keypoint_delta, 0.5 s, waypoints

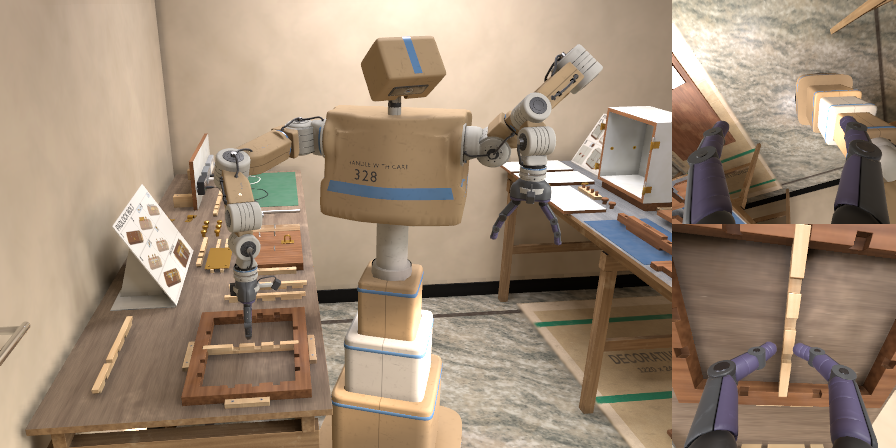R -233 789 1337, -1 100 -4, 14 -4 -99, 19, tips 0 -17 145, 0 18 146. L 454 539 1342, 0 100 0, -96 0 27, 126, tips 0 75 146, 0 -74 147. Base. Camera 849, 0 35 94, 100 1 0

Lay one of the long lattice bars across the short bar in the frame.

R431473588482500500527501510t500496501i500501500 L499500501500500500500499500 B500500500
